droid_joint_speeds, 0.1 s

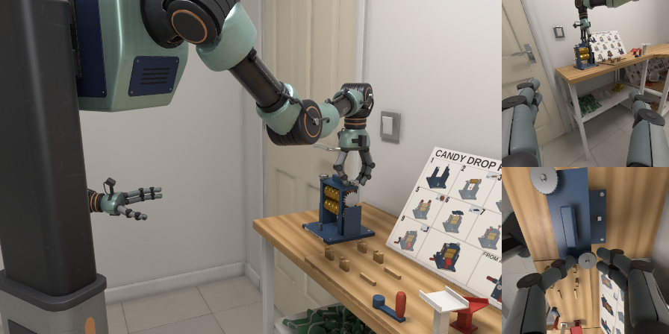R joints 41 10 61 7 -102 32, 615 -327 1020, -1 -1 -100, 79 -61 0, 31, tips 0 -24 145, 12 24 146, -12 24 147. L joints -12 24 63 -54 79 132, 373 226 931, 44 -90 -2, -88 -43 -19, 126, tips 0 75 145, 12 -74 147, -12 -74 147. Torso joints 886. Base. Camera -523 -693 1339, 83 51 -23, 52 -85 -2

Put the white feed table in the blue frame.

[0.00, 0.00, 0.00, 0.00, 0.00, 0.00, 0.73, 0.000, -0.016, 0.000, 0.000, 0.017, 0.000, 0.000, 0.015, 0.001, 0.00, 0.00, 0.00, 0.00, 0.00, 0.00, 0.00, 0.000, 0.000, 0.000, 0.000, 0.000, 0.000, 0.000, 0.000, 0.000, 0.000, 0.000, 0.000, 0.00]
